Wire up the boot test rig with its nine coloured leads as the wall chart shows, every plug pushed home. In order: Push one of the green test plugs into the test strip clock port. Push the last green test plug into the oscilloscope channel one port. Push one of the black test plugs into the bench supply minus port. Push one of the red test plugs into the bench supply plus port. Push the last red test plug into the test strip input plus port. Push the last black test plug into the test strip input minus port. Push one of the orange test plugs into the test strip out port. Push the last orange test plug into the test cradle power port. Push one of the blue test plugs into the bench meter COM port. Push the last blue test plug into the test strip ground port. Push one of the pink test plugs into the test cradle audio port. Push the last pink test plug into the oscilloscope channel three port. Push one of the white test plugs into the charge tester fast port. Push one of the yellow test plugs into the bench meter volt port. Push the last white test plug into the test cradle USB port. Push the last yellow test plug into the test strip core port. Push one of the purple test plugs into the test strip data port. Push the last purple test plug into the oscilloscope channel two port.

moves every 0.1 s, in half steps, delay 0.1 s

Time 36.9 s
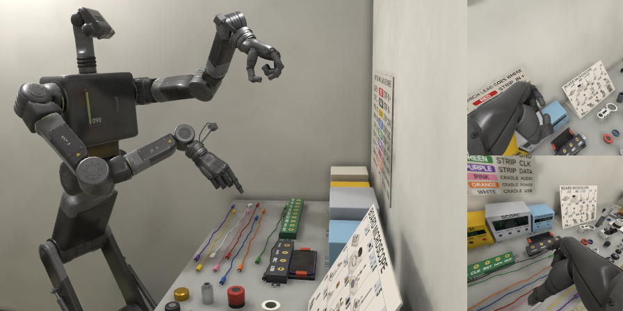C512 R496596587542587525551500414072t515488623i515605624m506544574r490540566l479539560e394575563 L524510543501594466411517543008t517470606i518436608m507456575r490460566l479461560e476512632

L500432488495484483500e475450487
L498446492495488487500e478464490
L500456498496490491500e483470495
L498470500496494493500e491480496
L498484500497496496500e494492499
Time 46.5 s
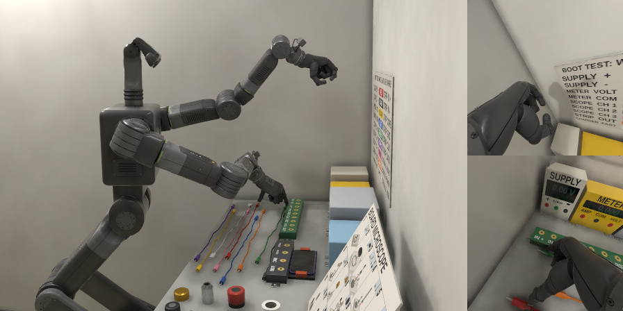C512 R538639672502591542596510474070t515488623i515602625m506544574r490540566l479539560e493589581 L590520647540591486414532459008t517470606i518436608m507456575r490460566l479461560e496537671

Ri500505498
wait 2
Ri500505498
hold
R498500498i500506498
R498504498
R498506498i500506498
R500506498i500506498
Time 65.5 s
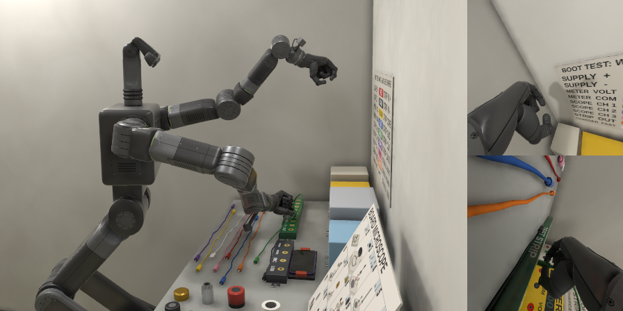C512 R555636626591541503499495600000t517537605i519558607m506545562r490543556l478542550e499568540 L590520647540591486414532459008t517470606i518436608m507456575r490460566l479461560e496537671

hold
R496506500e504496506
R496500502t503510495i502488493
R496500502t501504499i500496498
R496500502t500499500i500501500
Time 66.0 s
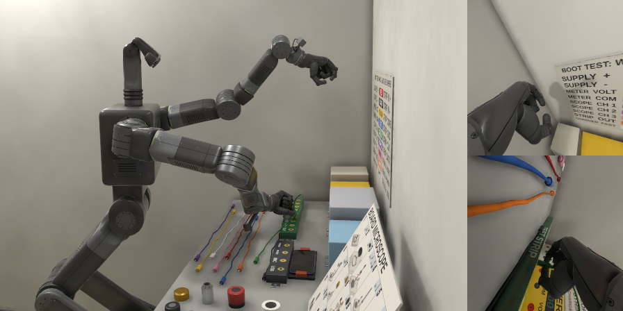C512 R555636626591541503499496600000t517537605i519558607m506545562r490543556l478542550e500567540 L590521647540591486414532459008t517470606i518436608m507456575r490460566l479461560e496537671

Rt500499500
Rt500498500i500502500
Rt500498500i500502500
Rt500497500i500504500
Rt500497500i500503500
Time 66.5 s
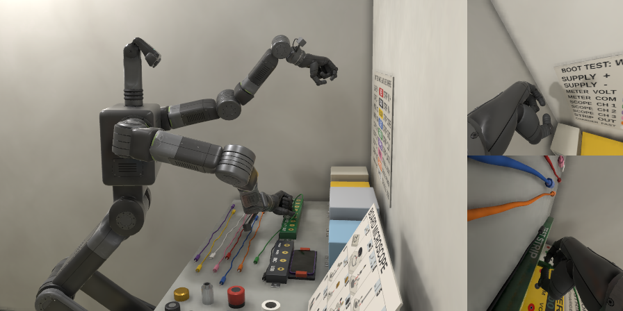C512 R554636626591542503499496600004t517534606i519560607m506545562r490543556l478542550e500567540 L590520646540591486414532459008t517470606i518436608m507456575r490460566l479461560e496537671

Rm500499504r500498502l500500502
Rt501498500m500498507r500498506l500499503
Ri499501501m500498508r500500505l501498506
Rt501499501m500500506r500499504l500499503
Rm500501505r500500502l501498503
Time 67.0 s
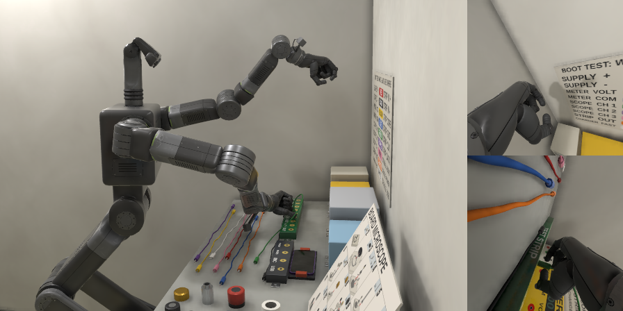C512 R554636627591541503499496600008t517530606i519563607m506543569r490541560l478540554e500567540 L590520646540591486414532459008t517470606i518436608m507456575r490460566l479461560e496537671

Rr500500502l501499503
Rr500500502l501499503
R494496502m500500501r500500502
R474488500r500500502l500500501
R452476499r500500502l500500501
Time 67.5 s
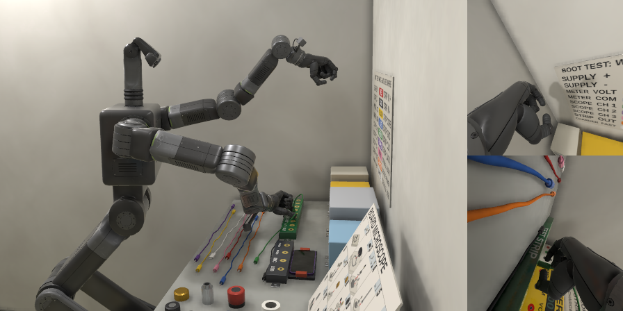C512 R554636627591541503499496600009t518530607i518564608m506544574r490541564l479539558e500567540 L590520647540591486414532459008t517470606i518436608m507456575r490460566l479461560e496537671

R444452500e501466484
R446428500e503450484
R458406503e503434484
R466398504e503424488
R476400504e500424494
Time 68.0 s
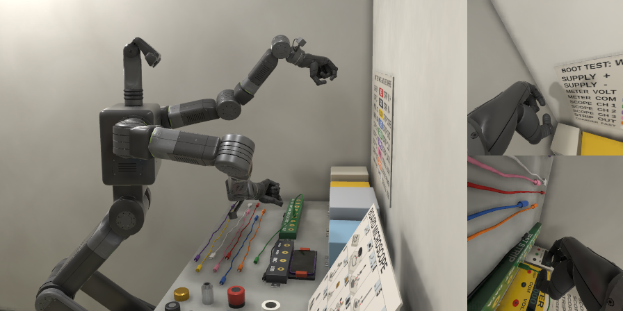C512 R541622626591541503499496600009t518530607i518564608m506543574r490541566l479539559e500557536 L590520646540591486414532459008t517470606i518436608m507456575r490460566l479461560e496537671

R482416503
R488430503
R492448503
R496472504
R498490502
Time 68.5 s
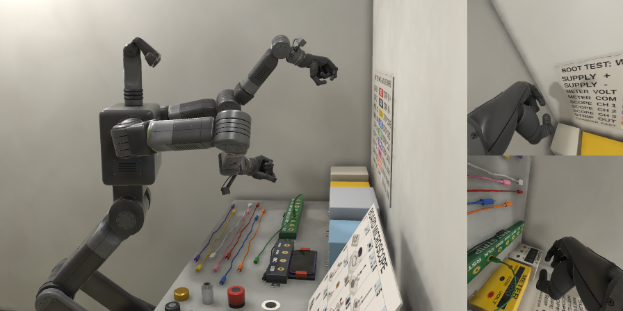C512 R537601627591541503499496600009t518530607i518564608m506543574r490541566l479539559e499541534 L590520646540591486414532459008t517470606i518436608m507456575r490460566l479461560e496537671

hold
hold
B500500499
B500499492
B500496478
B499493461
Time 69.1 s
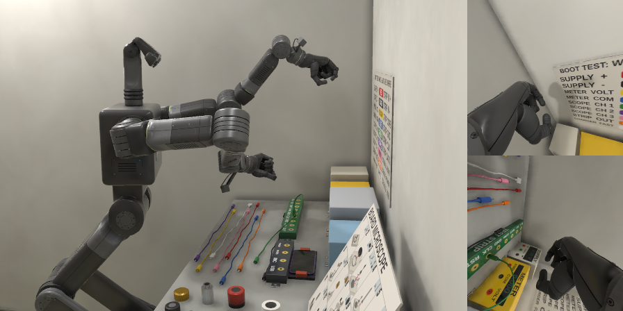C512 R537600625591541501501496600009t518530607i518564608m506543574r490541566l479539559e498541533 L590520644540590486414532461008t517470606i518436608m507456575r490460566l479461560e497537670

B498491447
R496496496 B498490437
B498489432
B498488430
B498488432
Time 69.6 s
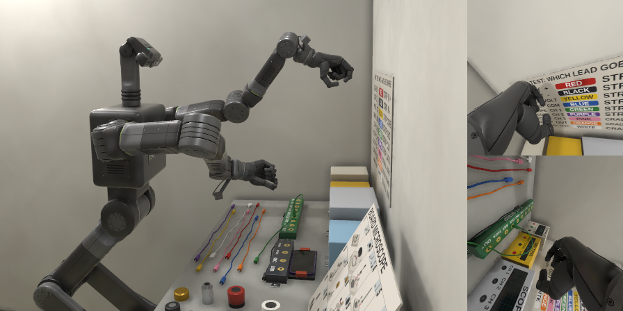C512 R535600592589541481522496597009t518530607i518564608m506543574r490541566l479539559e479541513 L590520599536591477407532481008t517470606i518436608m507456575r490460566l479461560e504537648

B498490439
B498492449
B499494461
B500496477
hold
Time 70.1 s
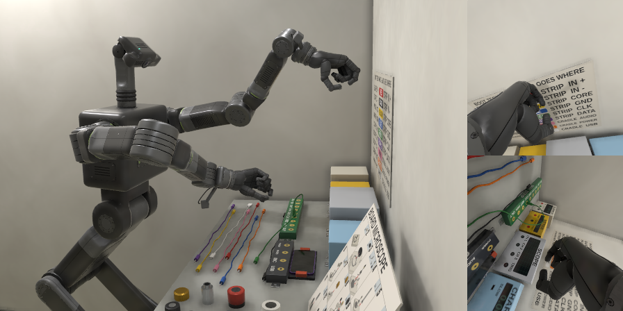C512 R526600564584541465540496591009t518530607i518564608m506543574r490541566l479539559e454541496 L582520560531591471405532499008t517470606i518436608m507456575r490460566l479461560e507537623

hold
hold
hold
hold
hold
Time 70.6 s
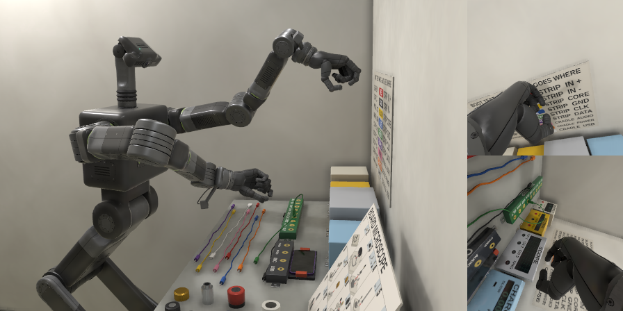C512 R526600564584541464541496591009t518530607i518564608m506543574r490541566l479539559e452541495 L582520559531591471405532499008t517470606i518436608m507456575r490460566l479461560e508537621

hold
hold
R495498487509502501500 L482518505499502503500t500502500i499498500e510524515
R491496471518504502500 L464538505498504505500t500507501i499493500e521544533
R490496457524504501500 L449560507498504507500t499512501i498488500e524562540
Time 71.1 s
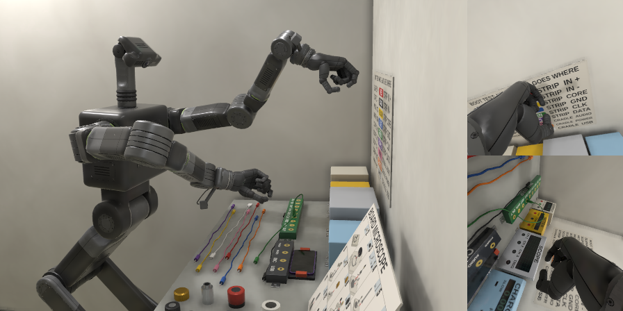C512 R526600562583543465542492590009t518530607i518564608m506543574r490541566l479539559e451541494 L580523559530591470405531500010t517471606i517435608m507456575r490460566l479461560e508538622

R490496450530506501500 L440568506499506509500t498514504i498484505e517570534
R487496443536508504500 L434578506497508510500t497515511i498483514e516572543
R487496439536508504500 L431582505498508511500t499515515i499484516e517556556
R488496440536506504500 L430584507498506511500t501514513i500490511e515542563
R487498439537506503500 L429586510498508511500t503509506i501495504e513538561
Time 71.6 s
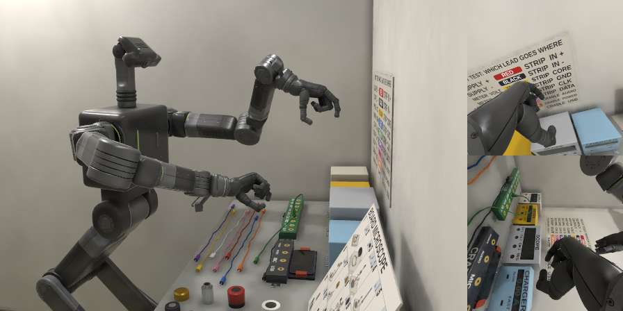C512 R523600547580555475548467581009t518530607i518564608m506543574r490541566l479539559e433548481 L563543560521592467403524505045t515493621i515410623m507456575r490460566l479461560e514556634

R488496440537508503500 L428586508499508513500t501504502e503546548
R488496440536508504500 L430586507499508513500i500499500e495558532
R487496439536508504500 L430584507498508511500e490566525
R487498439537508503500 L430586507498508511500t499500500e485568523
R488496440537508503500 L430584507498508511500e483564522
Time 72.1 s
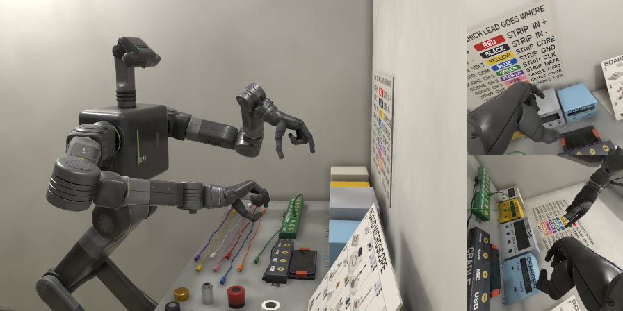C512 R519600531576564490555444562009t518530607i518564608m506543574r490541566l479539559e413557474 L544567561510593464402515511053t516499624i515407625m507456575r490460566l479461560e514570645

R487496439536508504500 L430584507498508511500t499500500
R488498440536506504500 L430584507498506511500
R489496442536506504500 L432580507498506511500
R488498453529506502500e459542509 L446564505497506510500
R492496469522504500500e470540511 L464544505498504507500
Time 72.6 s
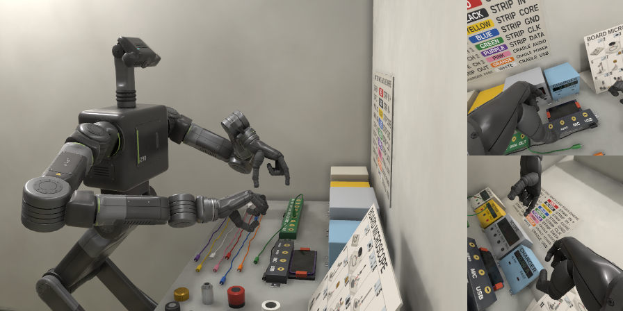C512 R516600515574567507560429538009t518530607i518564608m506543574r490541566l479539559e396567474 L525589562499592462402506517053t515499624i515407625m507456575r490460566l479461560e508587651

R496496478517504500500e476548516 L472534504500504504500
R497496482515504501500e478568526 L472534504500504504500
R496498472518504502500e473586536 L465540505498504505500
R489498455525506503500e473586542 L451558506498504507500
R486498441533508502500 L440578506499506509500
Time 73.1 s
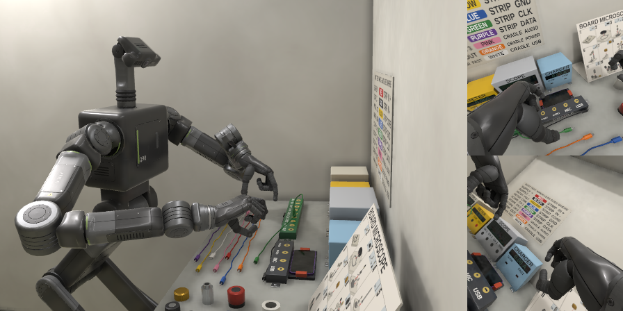C512 R515600507573566516562425523009t518530607i518564608m506543574r490541566l479539559e389583480 L516600563493592461402501520053t515499624i515407625m507456575r490460566l479461560e503595655

R485496437537508503500 L442588505499506509500
R487496437537508503500 L452592503499506509500
R488496440536508504500 L473586502
R489498442533508502500 L492576501501500504500
R491498448531508503500 L504560499501500504500
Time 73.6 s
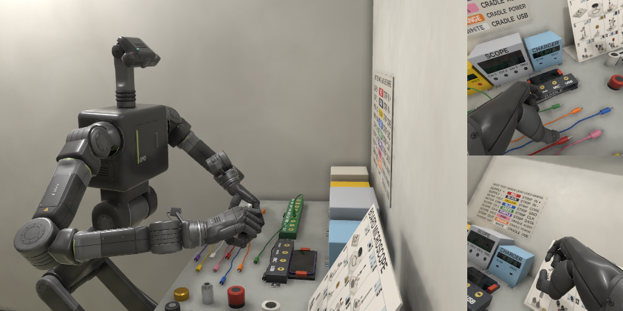C512 R511600491573560532565425492009t518530607i518564608m506543574r490541566l479539559e385595488 L504624563485591461403495524053t515499624i515407625m507456575r490460566l479461560e493608661

R492500456527506503500 L508542499501500502500
R493498466520504501500 L505522502
R496498478513502501500
R496496491507502502500
hold
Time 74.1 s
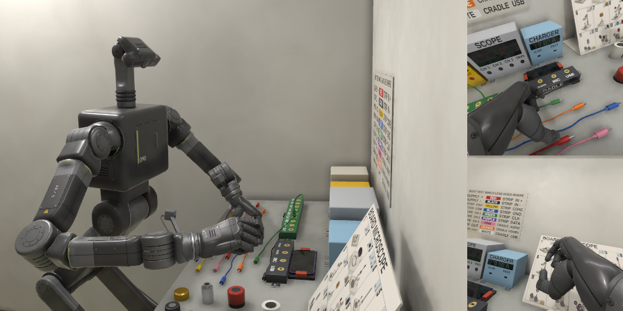C512 R509600481573554541566429475009t518530607i518564608m506543574r490541566l479539559e385597489 L505632563484591462403493524053t515499624i515407625m507456575r490460566l479461560e490610664

hold
R501498502
hold
hold
L503498501
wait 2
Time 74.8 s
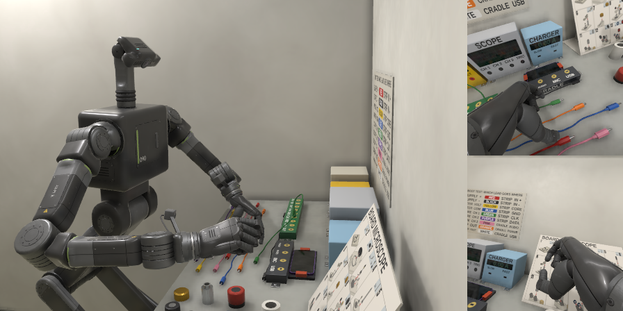C512 R509600481573554541566429475009t518530607i518564608m506543574r490541566l479539559e385597489 L506632563484591462403493524053t515499624i515407625m507456575r490460566l479461560e490610663

L501506487
L500518472
L499530470502502499500
L499538481
L500536494
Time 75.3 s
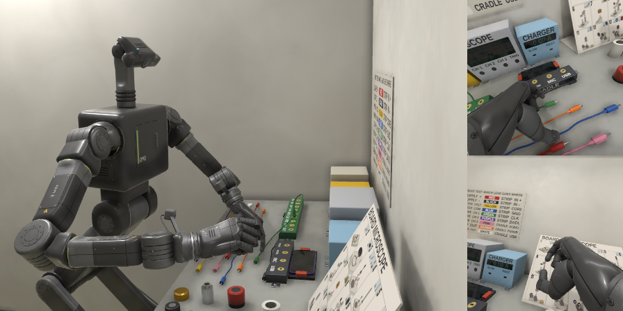C512 R509600481573554541566429475009t518530607i518564608m506543574r490541566l479539559e385597489 L506636558484591463403493525053t515499624i515407625m507456575r490460566l479461560e489611659

L498528501
L491514505
L485502506
L482498505
L482500505
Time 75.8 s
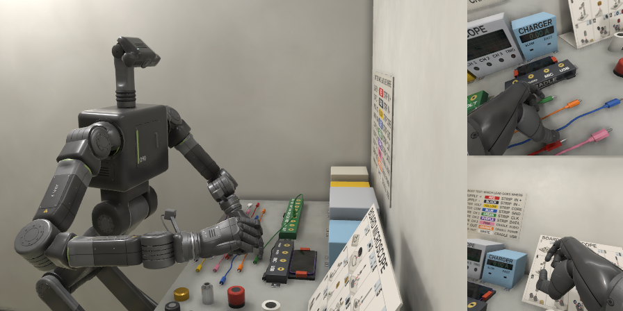C512 R509600481573554541566429475009t518530607i518564608m506543574r490541566l479539559e385597488 L504642558484591463403493525053t515499624i515407625m507456575r490460566l479461560e487614660

L489500504
L495498504
hold
Lt500497499i500506496
Lt500493494i500512487
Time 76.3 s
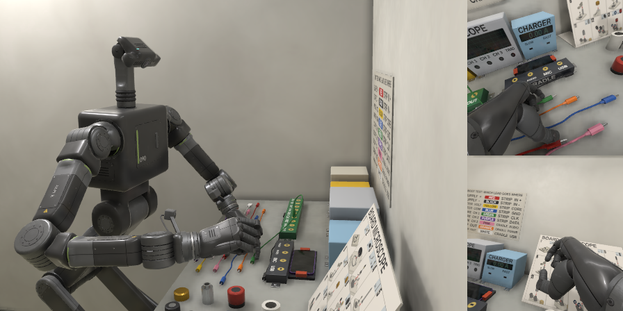C512 R509600481573554541566429475009t518530607i518564608m506543574r490541566l479539559e385597489 L502642558484591463403493525053t515499624i515407625m507456575r490460566l479461560e486614660

Lt500489487i501514483
Lt500489484i501511487
Lt501490487i502510494
Lt501488494i501510499
Lt501490498i501511500
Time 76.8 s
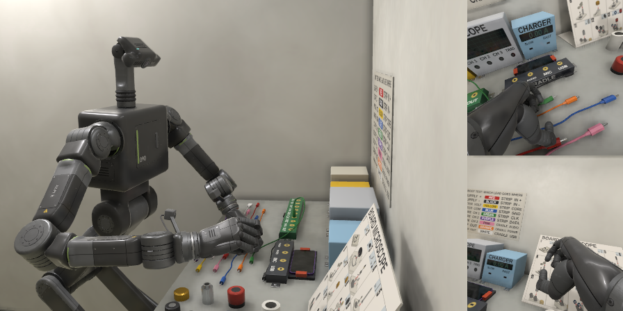C512 R509600481573554541566429475009t518530607i518564608m506543574r490541566l479539559e385597489 L502642558484591463403493525026t516483608i517427608m507456575r490460566l479461560e486614660

Lt501489499i500505500
Li501504500
Lt501495500
Lt500506500i501504499m500500499r500500499
Lt500500498i501508496m500500497r500500497l500500498
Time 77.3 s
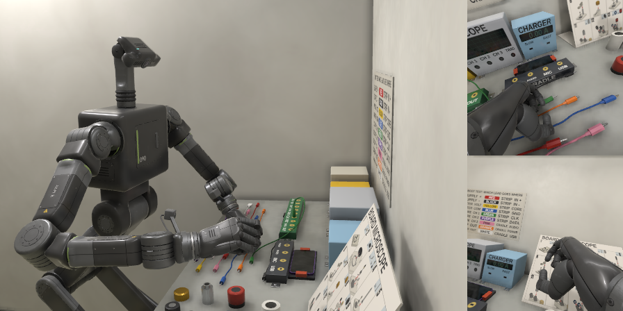C512 R509600481573554541566429475009t518530607i518564608m506543574r490541566l479539559e385597489 L502642558484591463403493525009t518470607i518436608m507456575r490460566l479461560e486614660

Lt500499500i499500500m499500500r499500500l501500500
Li499498501r500500501
Lt500500501i500498501l500500501
Lt500499500i500499500
L501496502i500499500
L503492501
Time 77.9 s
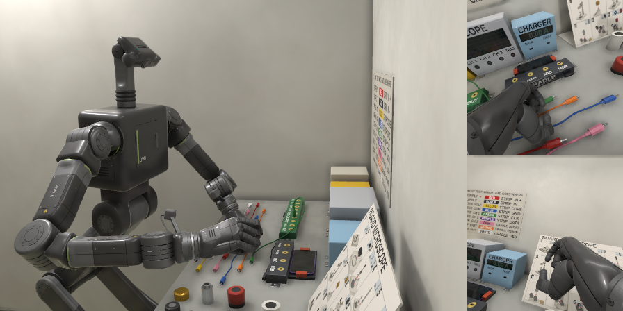C512 R509600481573554541566429475009t518530607i518564608m506543574r490541566l479539559e385597489 L502642558484591463403493525008t517470606i518438607m506456574r490460566l478461560e486614660

L503488501
L503486501
L503484501e510492498
L503484503
L507488506
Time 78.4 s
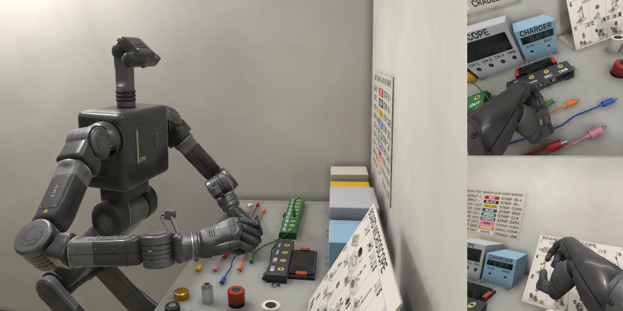C512 R509600481573554541566429475009t518530607i518564608m506543574r490541566l479539559e385597489 L503639558484591463403493525008t517469606i518437607m506456574r490460566l478461560e487613660

L510492509499500498500
L511496511499502496500
L509498514499502496500
L509500514499500496500
L509502512499500496500
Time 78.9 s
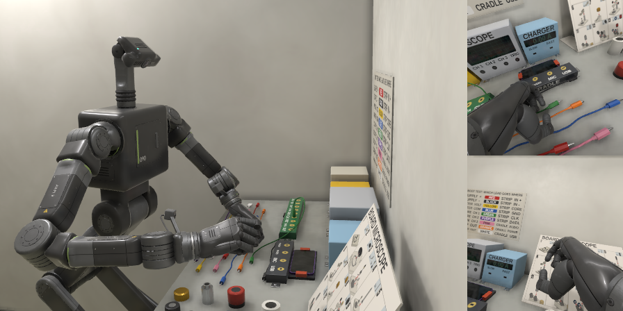C512 R509600481573554541566429475009t518530607i518564608m506543574r490541566l479539559e385597489 L505638560486591462403496526008t517469606i518437607m506456574r490460566l478461560e488612662

L509504512499500496500
L509504512499502496500
L509502512499502496500
L508502510
L505500507499500498500
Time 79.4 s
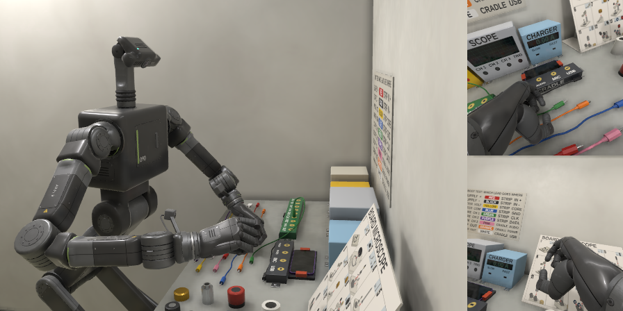C512 R509600481573554541566429475009t518530607i518564608m506543574r490541566l479539559e385597489 L508639563489592461404499527008t517469606i518437607m506456574r490460566l478461560e488612666

hold
L499498503
hold
hold
L501506485498492507500
L502514465498484511500
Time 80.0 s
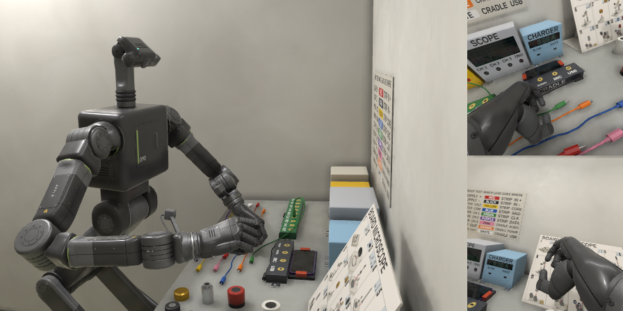C512 R509600481573554541566429475009t518530607i518564608m506543574r490541566l479539559e385597489 L508639563489591461403499526008t517469606i518437607m506456574r490460566l478461560e488612667

L503522456497482514500
L502526461499482513500
L500530478499488509500e489506472
L500526494e496502495
L501516502
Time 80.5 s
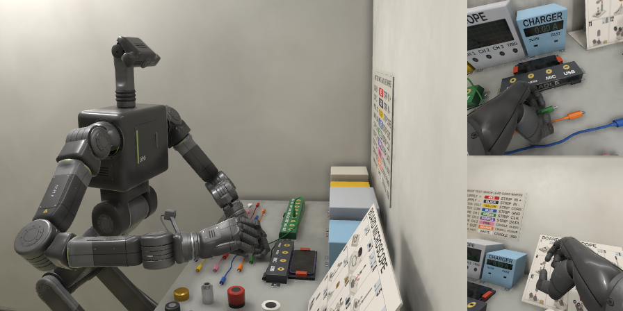C512 R509600481573554541566429475009t518530607i518564608m506543574r490541566l479539559e385596489 L508646554485589458401489513008t517469606i518437607m506456574r490460566l478461560e484615655

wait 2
Li499500501
hold
L499504503
L499508503
Li499499501
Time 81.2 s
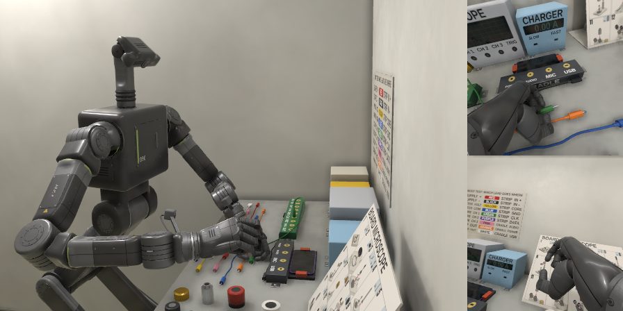C512 R509600481573554541566429475009t518530607i518564608m506543574r490541566l479539559e385596489 L509647554485589458401490513008t517469606i518437607m506456574r490460566l478461560e484615656

L499510503t500497500i500502501
Lt500495500i500504501
L497508503
Li500503501
Lt500501500i500504501
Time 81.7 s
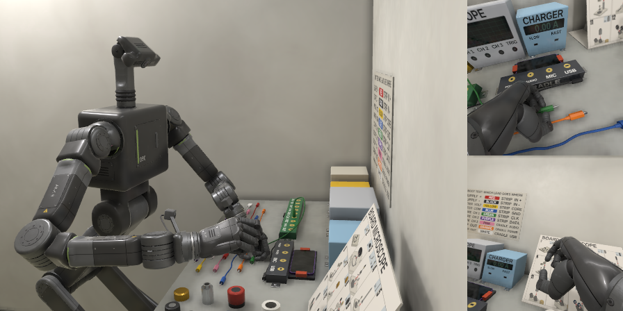C512 R509600481573554541566429475009t518530607i518564608m506543574r490541566l479539559e385597489 L509647554486589457401490513002t517466606i518441607m506457574r490460566l478461560e484615656

L495510504t500500499i500502500
Lt501492495i501508496m501500497r500500497l501500498
Lt502484491i503513493
L497510503t502484491i503514493m500500497r500500497l501500497
Lm500500497r500500497l501500497
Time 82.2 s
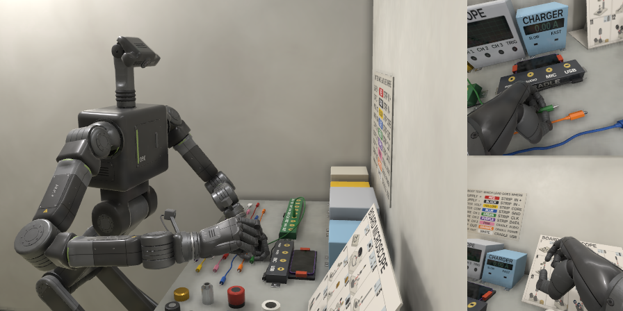C512 R509600481573554541566429475009t518530607i518564608m506543574r490541566l479539559e385597489 L509648554486589457401491513000t518464605i519443606m507457571r490460564l479461558e484615656

Lm500500497r500500497
Lm500500497r500500497l500500498
Lm500500497r500500497l500500498
L501496502500500500500
L499484503501500502500m500500497r500499497l500499498
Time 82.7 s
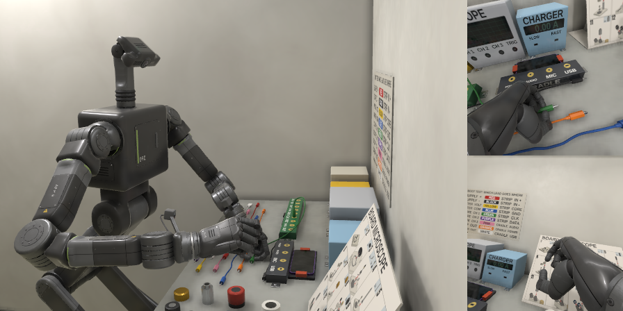C512 R509600481574554541566429475009t518530607i518564608m506543574r490541566l479539559e385597489 L509648554486589457401491513000t518464605i519443607m506456567r491460559l479461554e484615656

L497468503
L498448505499498503500t501489494i502510494m500500497l500499498
L505434509498494501500t500494497i501506497m500499498r499499498l500499498
L519430521496484500500t500495497e517486500
L530434534491474499500m500499499r499499499l500499499
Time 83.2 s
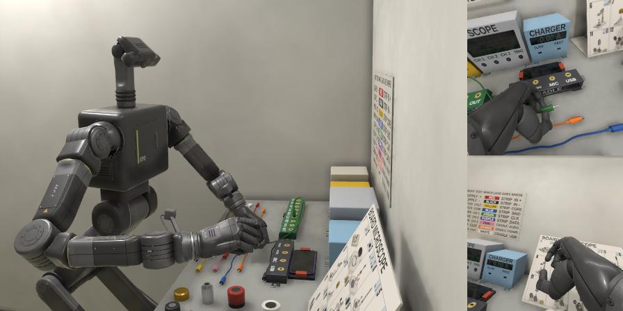C512 R509600481573554541566429475009t518530607i518564608m506543574r490541566l479539559e385596489 L510636555487589456401490509000t518464605i519443607m506456563r490459556l478459551e486614655

L538448543489468500500t501493497r500498500
L539468547489466500500t501491496i501508496
L541478546489464498500t502489495i502510495
L543482546490464497500t501491495i502509495
L545482545491464499500t501494497i501506497r500500499e499502513
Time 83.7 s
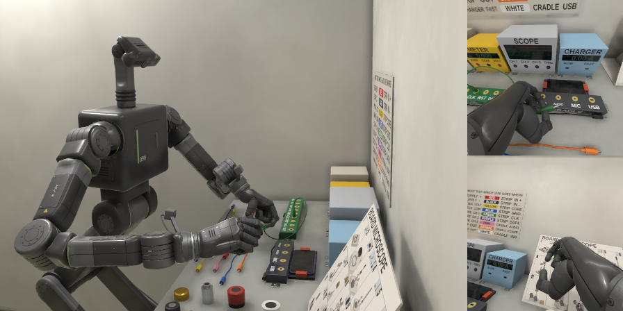C512 R509600481573554541566429475009t518530607i518564608m506543574r490541566l479539559e385596489 L521625566503584446403490480000t518464606i519443607m506455563r490457556l478458551e486614659

L547486544489464500500e500500511
L549490543489464500500
L551494545491464499500
L555496543491464499500
L558498540492464501500
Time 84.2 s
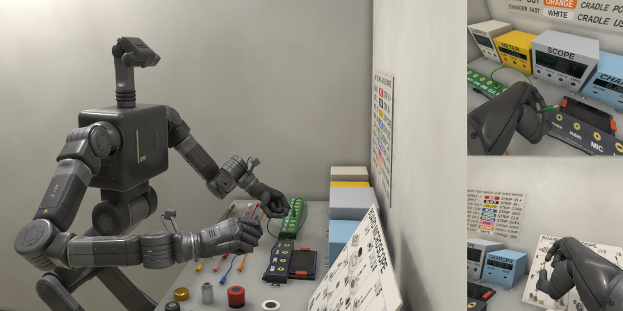C512 R509600481573554541566429475009t518530607i518564608m506543574r490541566l479539559e385597489 L535622577522579443414488450000t518464606i519443607m506455562r490457555l478458551e485614662

L560502539492464501500e504496494
L563504540492464501500e506496493
L564506540492464501500e506496489
L564506538490464502500e507496485
L563508536493464503500e509492479
